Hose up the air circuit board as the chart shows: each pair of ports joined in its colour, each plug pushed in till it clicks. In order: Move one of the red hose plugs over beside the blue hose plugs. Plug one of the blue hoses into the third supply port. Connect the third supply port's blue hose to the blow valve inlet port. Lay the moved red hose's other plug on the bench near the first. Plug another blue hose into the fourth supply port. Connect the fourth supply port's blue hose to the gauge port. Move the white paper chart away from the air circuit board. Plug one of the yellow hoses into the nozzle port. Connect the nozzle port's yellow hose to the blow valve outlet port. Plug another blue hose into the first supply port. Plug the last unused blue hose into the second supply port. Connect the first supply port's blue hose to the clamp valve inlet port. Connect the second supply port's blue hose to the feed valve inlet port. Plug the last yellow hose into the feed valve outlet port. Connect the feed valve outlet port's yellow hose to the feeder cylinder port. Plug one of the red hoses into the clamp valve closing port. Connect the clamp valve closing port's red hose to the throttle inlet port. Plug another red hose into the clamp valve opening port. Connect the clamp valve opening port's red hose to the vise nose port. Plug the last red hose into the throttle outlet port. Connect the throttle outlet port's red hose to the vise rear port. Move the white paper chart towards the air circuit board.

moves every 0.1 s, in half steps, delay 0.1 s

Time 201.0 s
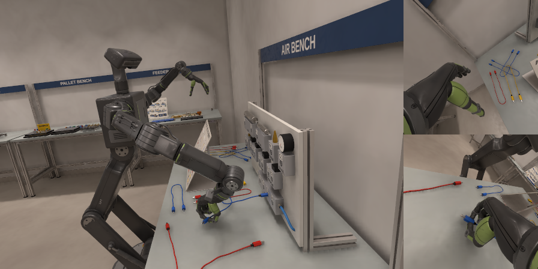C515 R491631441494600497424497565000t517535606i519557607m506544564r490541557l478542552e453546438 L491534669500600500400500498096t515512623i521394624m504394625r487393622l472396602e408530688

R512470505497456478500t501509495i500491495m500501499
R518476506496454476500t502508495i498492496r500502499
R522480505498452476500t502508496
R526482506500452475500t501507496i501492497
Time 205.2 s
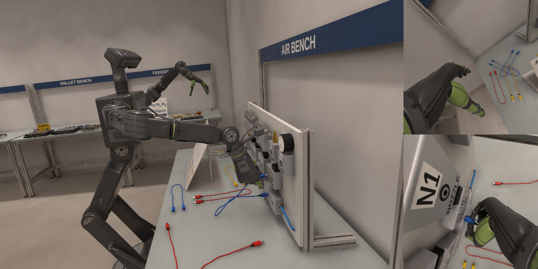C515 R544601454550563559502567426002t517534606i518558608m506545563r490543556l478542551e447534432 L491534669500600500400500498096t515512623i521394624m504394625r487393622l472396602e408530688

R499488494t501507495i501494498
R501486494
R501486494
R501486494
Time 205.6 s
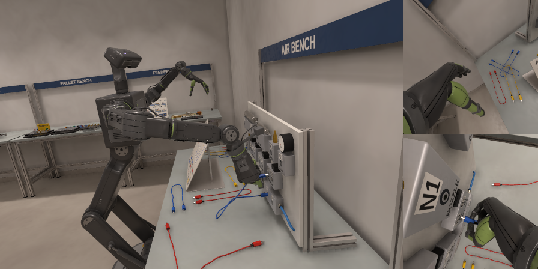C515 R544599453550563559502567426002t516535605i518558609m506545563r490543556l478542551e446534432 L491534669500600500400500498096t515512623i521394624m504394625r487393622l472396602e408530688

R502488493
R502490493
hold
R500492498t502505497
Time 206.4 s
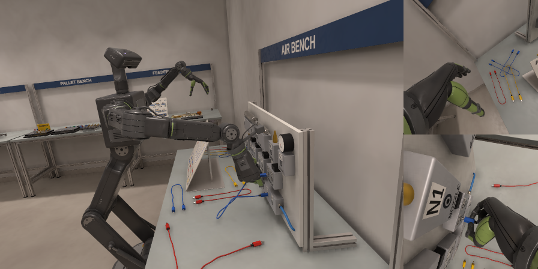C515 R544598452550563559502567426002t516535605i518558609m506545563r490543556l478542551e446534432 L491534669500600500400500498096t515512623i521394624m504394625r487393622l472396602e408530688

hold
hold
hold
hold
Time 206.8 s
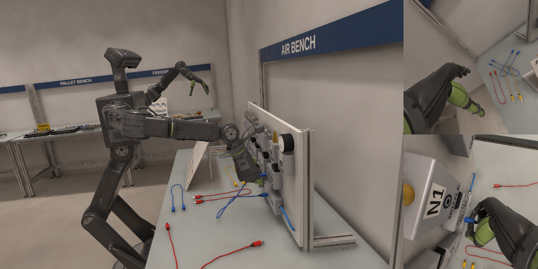C515 R544598452550563559502567426002t516535605i518558609m506545563r490543556l478542551e446534432 L491534669500600500400500498096t515512623i521394624m504394625r487393622l472396602e408530688

hold
Rt502511494i502487493m500500501r500499501l500499501
R502494500t503518489i504481487
R504494501t504520487i505479485
R508494500t504522486i505478486
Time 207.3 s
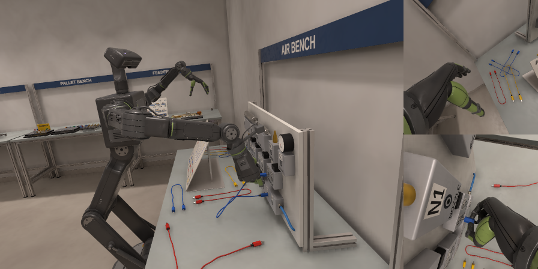C515 R545598452550563559502567426001t516535605i518557608m506545564r490542557l478541551e446534432 L491534669500600500400500498096t515512623i521394624m504394625r487393622l472396602e408530688

R513494501m500500499r499501499l501501500
R515494503
R515492503t505522485i505478485
R515492503
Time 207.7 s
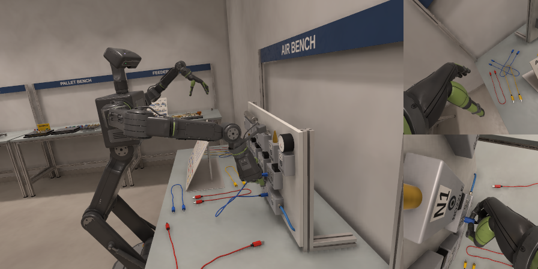C515 R546598452550564559502567426001t515535606i518557609m506545563r489543556l478542551e448534433 L491534669500600500400500498096t515512623i521394624m504394625r487393622l472396602e408530688

R515492503
R513494503
hold
hold
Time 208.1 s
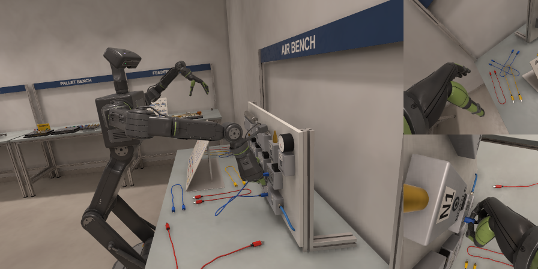C515 R547598452550563559502567426001t515535606i518557609m506545563r489543556l478542551e449534434 L491534669500600500400500498096t515512623i521394624m504394625r487393622l472396602e408530688

R506494501501498498500t503512493i503488493
R500496502t499500500i500499500
R490498502t499498500i498502500
R478498503t499495501i494503499
R466502504t500492500i497507498m500499503r500499502l500499501
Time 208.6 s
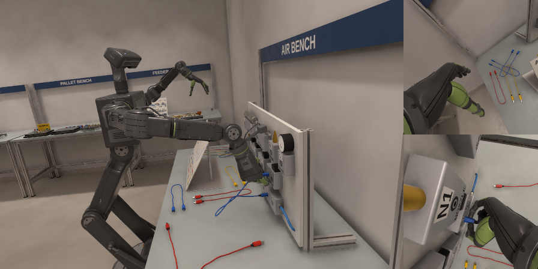C515 R547598452551562560503568427003t515534606i520559610m506545563r489543556l478542551e447534433 L491534669500600500400500498096t515512623i521394624m504394625r487393622l472396602e408530688

R466500502t501493500i498507498m500500506r500500504l500500503
R480498501t502498500i499504499m500500506r500499505l500499504
R492498500m500500506r501497505
Rt501502500i500499500m500499505r501497504l501497504
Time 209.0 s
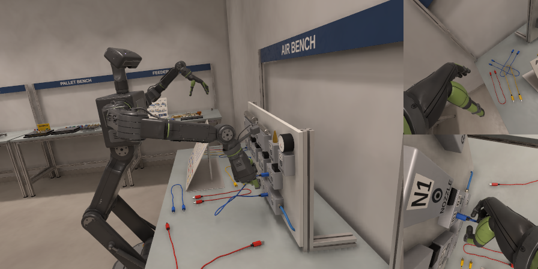C515 R541598453551563560503568426013t517527606i517566608m506544569r490542560l478541555e443534430 L491534669500600500400500498096t515512623i521394624m504394625r487393622l472396602e408530688

Rm500499504r500498503l501498503
Rt500505500i500495500m500500503r500500504l501499504
hold
Ri500495500
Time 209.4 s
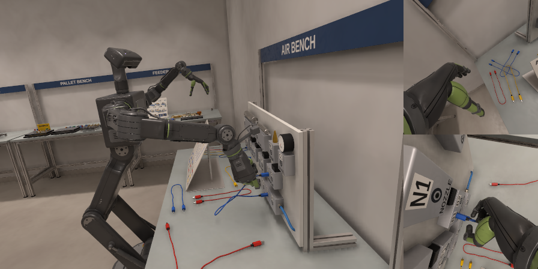C515 R541599453550563560503568426008t517530606i518563608m506543574r490540565l479539559e443534430 L491534669500600500400500498096t515512623i521394624m504394625r487393622l472396602e408530688

Ri501495500
Rt500501500
Rt500502500
Rt500503500
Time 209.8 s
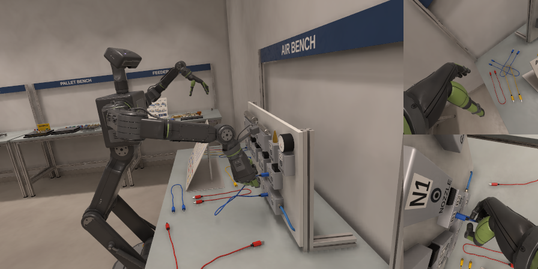C515 R541598453550563560503568426002t517534607i519558608m506544574r490540566l479539560e443534430 L491534669500600500400500498096t515512623i521394624m504394625r487393622l472396602e408530688

hold
Rt501503498i501495498m500500499r500500499l500500499
Rt501502500i500499500m500500501l500499500
R500498500t501504498i501495498m500500499l500500499
R506498499t500500501i499502501m500500501l500500501
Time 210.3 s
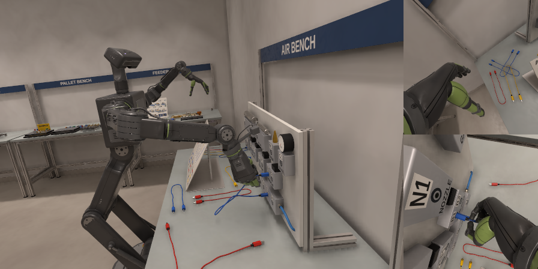C515 R541599453550563560503568426000t518538606i519555607m506544574r490540566l479539559e443534430 L491534669500600500400500498096t515512623i521394624m504394625r487393622l472396602e408530688

R512498499
R516496500r500500501
R519498502
R515500501
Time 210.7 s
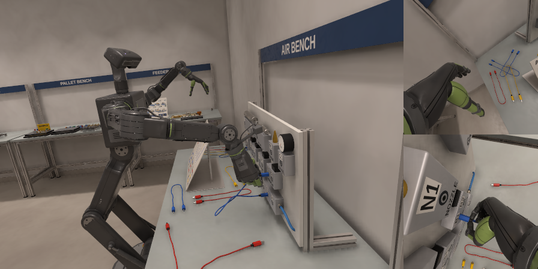C515 R544599453550563560503568426000t517537606i518558608m506544574r490540566l479539560e446534432 L491534669500600500400500498096t515512623i521394624m504394625r487393622l472396602e408530688

R513498501l500500499
Ri500499499
R506498501t503501501
R492498502t503500501i500498499
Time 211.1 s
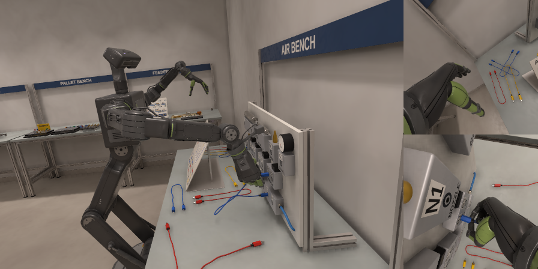C515 R544598452550563560503568426000t515536606i518558608m506544574r490540566l478539559e446534432 L491534669500600500400500498096t515512623i521394624m504394625r487393622l472396602e408530688

R480498501t503504499i501495498m500500498r500501498
R482498500t503507496i502491495m500500497r500500497l501500497
Rt502508495i502491495m500500497
Rt501504498i501496498m500500497r500500497
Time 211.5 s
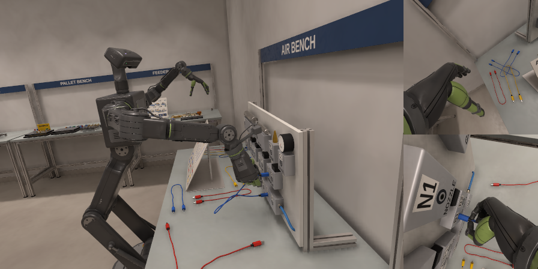C515 R543599453550563560503568427000t518538605i519555607m507544572r490540564l479539557e444534431 L491534669500600500400500498096t515512623i521394624m504394625r487393622l472396602e408530688

Rt500502499i500498499m500500497r500500497l501500497
Rm500500497
R496498499t499502499i500498499m500500497r500500497
Rm500500497l500501499
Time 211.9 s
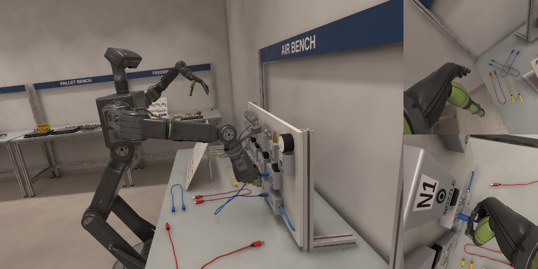C515 R542598453550563560503568427000t519538606i519555607m507544568r491540561l479539554e444534430 L491534669500600500400500498096t515512623i521394624m504394625r487393622l472396602e408530688

Rt499501500i500498500r499501499
Rm499500500r499502500
Ri500499500m500500502l500500501
Rr500500502l500500502
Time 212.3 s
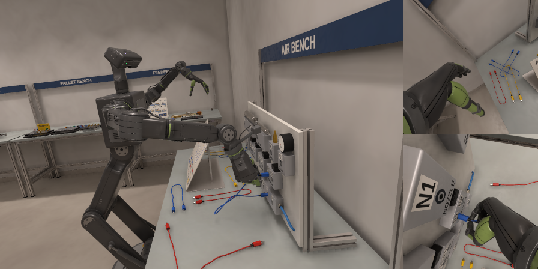C515 R542598453550563560503568427000t518538606i519555608m506544568r490541560l479540554e444534430 L491534669500600500400500498096t515512623i521394624m504394625r487393622l472396602e408530688

Rm500500502
R489490497496498501500t500499500i500500499m500500502l500500502
R473478492492496502500t499494502i499506500m500499503r500500502
R461468493482488504500t499489501i498512500m500499504r500499503l500500502
R457466502471476509500t500488500i499512500r500499503
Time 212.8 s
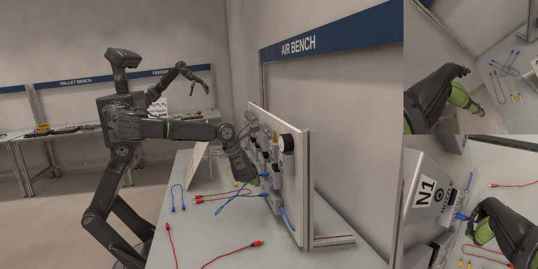C515 R539596452548566558504565424001t517535607i518559608m507543570r490541563l478540556e440533428 L491534669500600500400500498096t515512623i521394624m504394625r487393622l472396602e408530688

R461484491465470510500t500492499i499508500m500500502r500500502l500500502
R468510462463470509500m500501502r500500502
R474532436465472506500e486498495
R479540423468476506500r500500501
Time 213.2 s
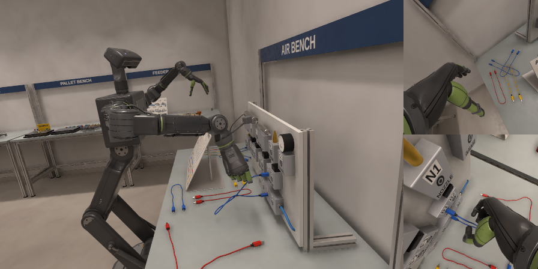C515 R530596446532582547518544412016t517525607i517569608m506543574r490540566l478540559e437531427 L491534669500600500400500498096t515512623i521394624m504394625r487393622l472396602e408530688

R483544420471480507500l501499501
R483548422471482507500
R486552425471480507500
R487556427469480507500
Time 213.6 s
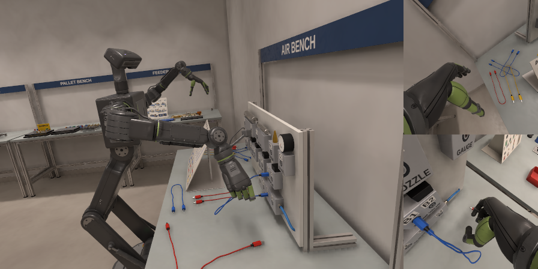C515 R527606429521592532530525408016t517525607i517569608m506544574r490540566l479539560e436534427 L491534669500600500400500498096t515512623i521394624m504394625r487393622l472396602e408530688

R488564435465478506500
R492570442463476507500
R494570456466478506500
R496562474472482505500
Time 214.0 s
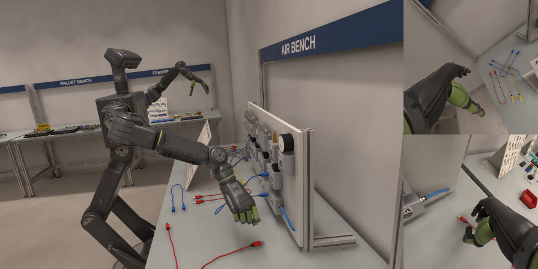C515 R524621414511599510545504411016t517525607i517569608m506544574r490540566l479539560e440538429 L491534669500600500400500498096t515512623i521394624m504394625r487393622l472396602e408530688

R499548488480488503500
R499532496488492501500e519508512
R498518499
R498506500498498499500
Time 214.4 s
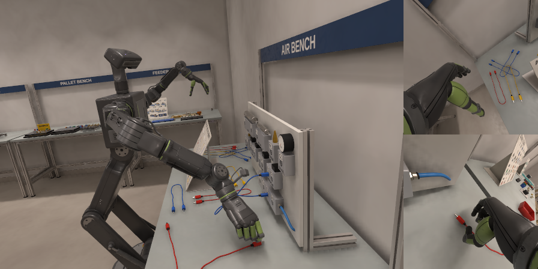C515 R524631411509600499553494415016t517525607i517569608m506544574r490540566l479539560e444541431 L491534669500600500400500498096t515512623i521394624m504394625r487393622l472396602e408530688

R498502500
hold
hold
R500500500
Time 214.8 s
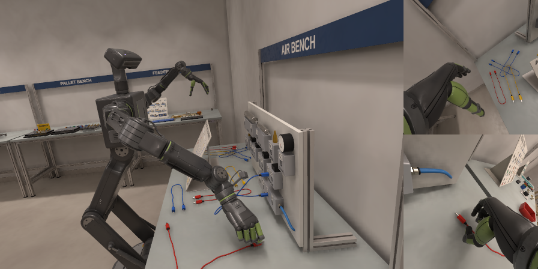C515 R524632411509600498553494415016t517525607i517569608m506544574r490540566l479539560e444541431 L491534669500600500400500498096t515512623i521394624m504394625r487393622l472396602e408530688

R505512503500502500500
R512526505502504500500
R515528505502504500500
R515524505502504500500
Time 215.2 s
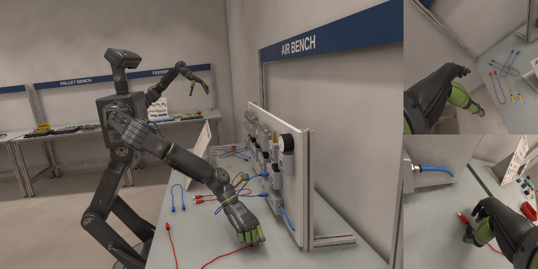C515 R525635411509600499552494415016t517525607i517569608m506544574r490540566l479539560e447543433 L491534669500600500400500498096t515512623i521394624m504394625r487393622l472396602e408530688

R509518504
R502514501
R500506500
hold
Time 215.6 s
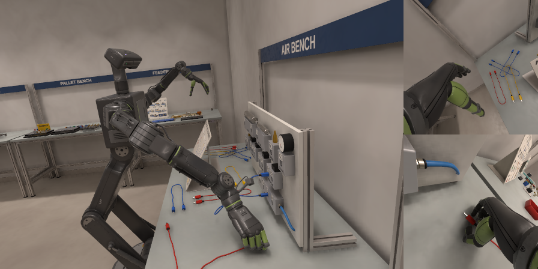C515 R528639412509600499550495414016t517525606i517569608m506544574r490540566l479539560e451546436 L491534669500600500400500498096t515512623i521394624m504394625r487393622l472396602e408530688

hold
hold
Rt501504501i501495500
R498502499
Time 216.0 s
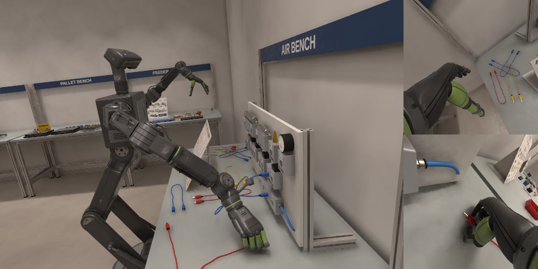C515 R528639412509600499550495414016t517525606i517569608m506544574r490540566l479539560e451546436 L491534669500600500400500498096t515512623i521394624m504394625r487393622l472396602e408530688

Ri501495500
Rt500503501i500495500
Ri500495500
Rt500498501i500495500
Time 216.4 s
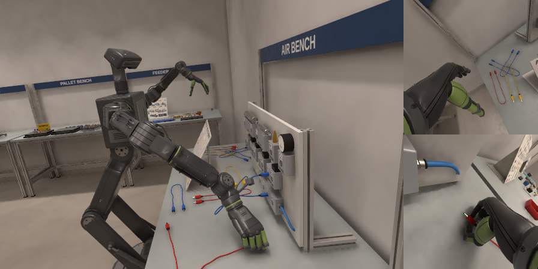C515 R528639412509600499550495414010t517529606i518563608m506544574r490540566l479539560e451546436 L491534669500600500400500498096t515512623i521394624m504394625r487393622l472396602e408530688

R498496499t500496500i501495500
R498490499i501495500
R498480499i501494500
R498472499i500495499
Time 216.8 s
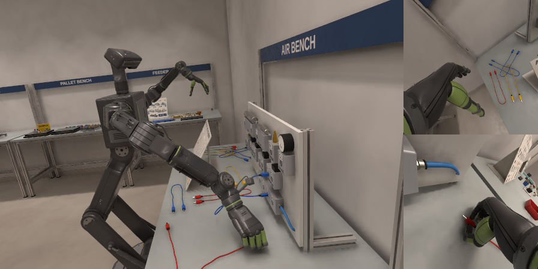C515 R528638412509600499550495414009t517526606i519556608m507544574r490540566l479539560e450545435 L491534669500600500400500498096t515512623i521394624m504394625r487393622l472396602e408530688

R498468500t500504499i500496498
R499470502t501514496i502490493m500500497r500500497l500500498
R498480500t500505500i500498500m499500500r500501500l500501500
Rt500503501m500500501r500500501l500500501
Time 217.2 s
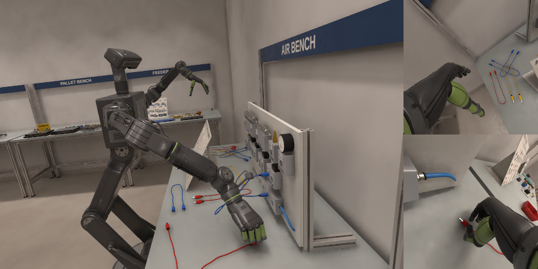C515 R528632412509600499550495414000t518534604i520548604m507544573r490540565l479539559e448542433 L491534669500600500400500498096t515512623i521394624m504394625r487393622l472396602e408530688

Rt500501502m500500502r500500501l500500501
Rt500503501
R496498499t500498500i498511500
R478496495t500490500i498518500
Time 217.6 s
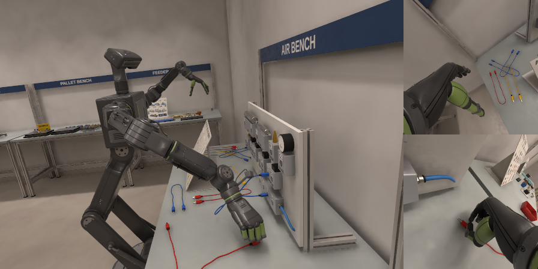C515 R528632412509600499550495414000t517536606i519551608m506544574r490540566l479539560e448542433 L491534669500600500400500498096t515512623i521394624m504394625r487393622l472396602e408530688

R463494490
R467494491
R483496496
hold
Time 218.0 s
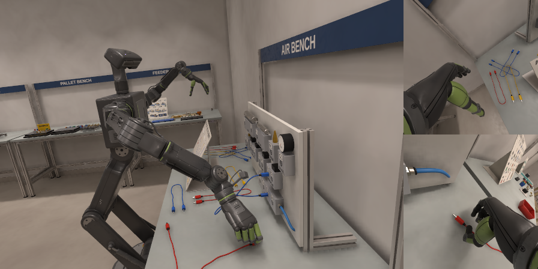C515 R522632411509600499550495414015t517526606i517568608m506544574r490540566l479539560e443541430 L491534669500600500400500498096t515512623i521394624m504394625r487393622l472396602e408530688

hold
hold
hold
hold
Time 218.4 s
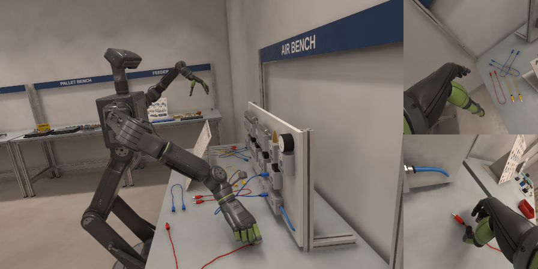C515 R522632411509600499550495414016t518525606i517568608m506544574r490540566l479539560e443541430 L491534669500600500400500498096t515512623i521394624m504394625r487393622l472396602e408530688

hold
hold
R508514508
R518528516500500502500
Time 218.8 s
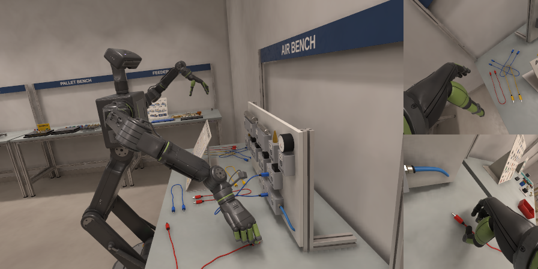C515 R523633411509600499550495414016t518525606i517568608m506544574r490540566l479539560e444542431 L491534669500600500400500498096t515512623i521394624m504394625r487393622l472396602e408530688

R520530516
R516524508
R509518504500502500500
R502514501
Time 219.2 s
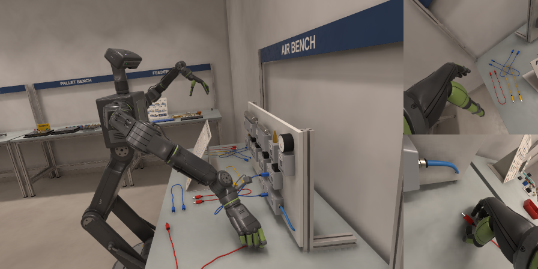C515 R527639413508600499550496413016t518525606i517568608m506544574r490540566l479539560e449546435 L491534669500600500400500498096t515512623i521394624m504394625r487393622l472396602e408530688

hold
R498504499
hold
R498504499t500499501
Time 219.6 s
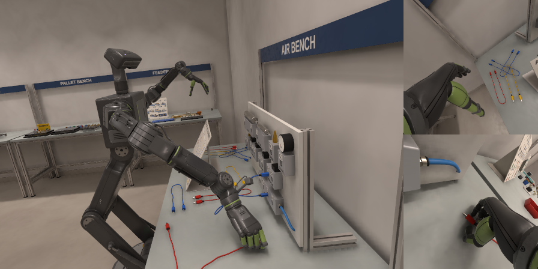C515 R527639413508600500550496413015t517526606i517568608m506544574r490540566l479539560e450546435 L491534669500600500400500498096t515512623i521394624m504394625r487393622l472396602e408530688

Rt500504501i500495500
hold
hold
Rt501503501i501495500
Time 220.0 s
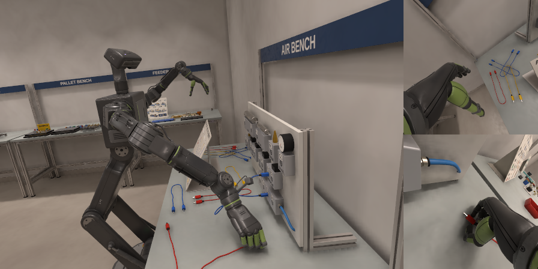C515 R527639414508600500550496413010t517529606i518564608m506544574r490540566l479539560e450546435 L491534669500600500400500498096t515512623i521394624m504394625r487393622l472396602e408530688

Ri501495500
Rt501502500i501495500
Rt500503500i500495500
Ri500495500
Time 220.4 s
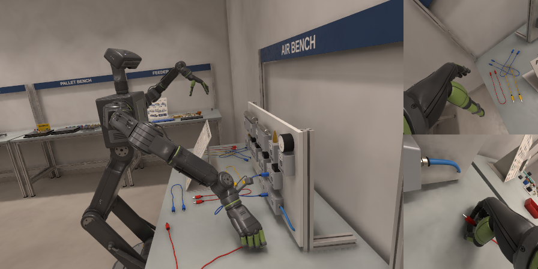C515 R527639414508600500550496413006t517531606i518559608m506544574r490540566l479539560e450546435 L491534669500600500400500498096t515512623i521394624m504394625r487393622l472396602e408530688

Rt500503499i500497498
Rt501511495i502489493m500500497r500500498l500500498
Rt503518490i504483487r500500497l501500497
Rt503519489i505481486m500500497
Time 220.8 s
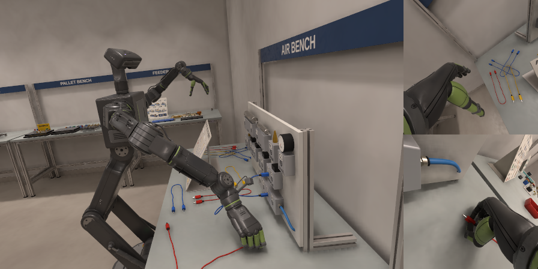C515 R527640413508600500550496413002t517534605i519558607m506544572r490540564l479539558e450546436 L491534669500600500400500498096t515512623i521394624m504394625r487393622l472396602e408530688

Rt503520489i505480487m500500497r500500497l501501497
Ri504480488m500500497r500500497
Rt502519490m500500497l500500498
Rm500500497r500500497l500500498
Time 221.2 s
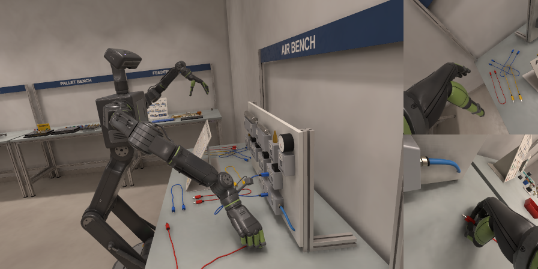C515 R527639413508600499550495413001t518535605i519557607m507544569r490540561l479540555e450546435 L491534669500600500400500498096t515512623i521394624m504394625r487393622l472396602e408530688

R498502499t502516492i504483490m500500497l500500498
R498498499t501513493i503485491m500500497r500501498l500501498
R496492499t501511494i503487493m500501498
R496484499
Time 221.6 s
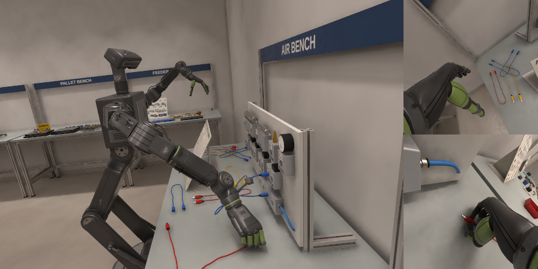C515 R527639413508600500550496413001t518535606i518557608m507544565r491541559l479541553e450546435 L491534669500600500400500498096t515512623i521394624m504394625r487393622l472396602e408530688

R498474499t501513493i503486491r499502499
R498468500
R498468500t501514492i503485490
R498480499
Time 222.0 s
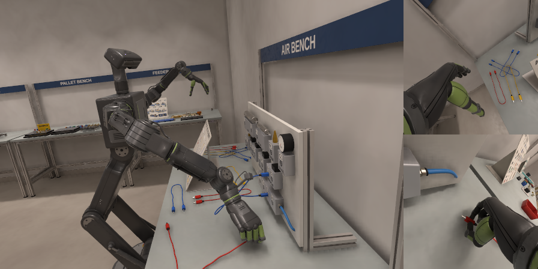C515 R527633413508600499550495413001t518535606i519557608m507545565r490542558l479541552e447543433 L491534669500600500400500498096t515512623i521394624m504394625r487393622l472396602e408530688

Rt502517491i504482489
R498498500
Rt502518490i503481488
Rt503519488i505481486m500500499r500500499
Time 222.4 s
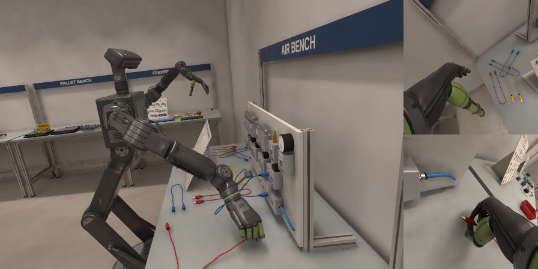C515 R527633413508600500550496413001t517535606i518556609m507545565r490542558l479541552e447542433 L491534669500600500400500498096t515512623i521394624m504394625r487393622l472396602e408530688

hold
R496496501t503520488i505480485l500501499
R484484504498504500500
R465472508498510500500t503521487i505479484m500500499r500501499e482476486
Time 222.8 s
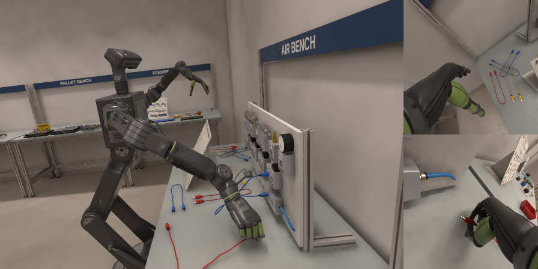C515 R526631414508600499549495413001t517535606i518556609m507545564r490542557l478542552e446542432 L491534669500600500400500498096t515512623i521394624m504394625r487393622l472396602e408530688

R435474522497516503500t503522486i505479483e468476479
R410484536493520504500
R400494547493522504500
R402500552495520503500
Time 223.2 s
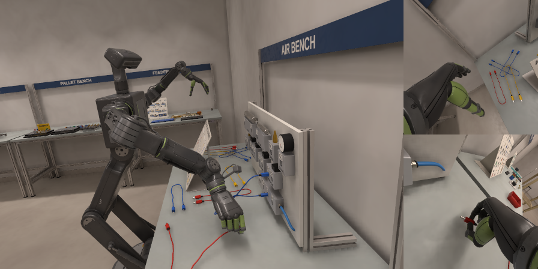C515 R509628420506600494537492407001t517535606i519556609m507545563r490543556l478542551e437538427 L491534669500600500400500498096t515512623i521394624m504394625r487393622l472396602e408530688

R404506556497516503500
R405510558498514500500
R405512558500512500500
R406512555504510499500
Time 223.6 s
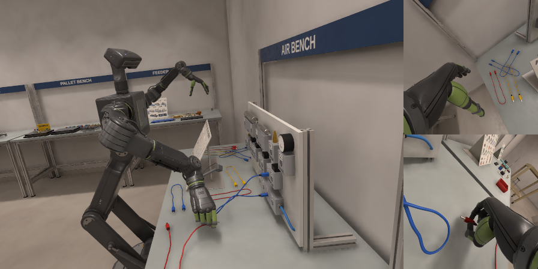C515 R489629433505599491527490404001t517535606i519556609m507545563r490543556l478542551e431539425 L491534669500600500400500498096t515512623i521394624m504394625r487393622l472396602e408530688

R413516548508508498500
R429520538507506496500
R448524525507504496500
R467528516506502499500
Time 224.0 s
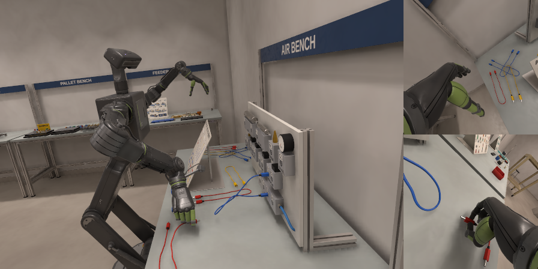C515 R474634441508600496522494403001t517535606i519556609m507545563r490543556l478542551e426541423 L491534669500600500400500498096t515512623i521394624m504394625r487393622l472396602e408530688

R483526508e500516502
R496520501e500516502
R498514499
R500508500
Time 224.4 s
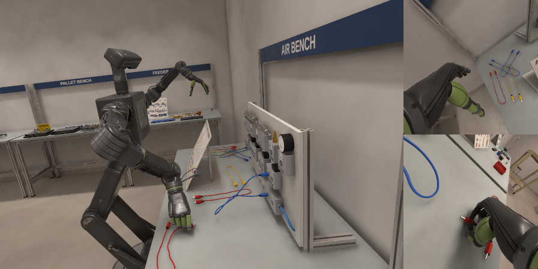C515 R472638442507600497522495402001t517535606i519556609m507545563r490543556l478542551e426544424 L491534669500600500400500498096t515512623i521394624m504394625r487393622l472396602e408530688

hold
hold
hold
Rt503517490i504483488
R498504500t501506497i501494497
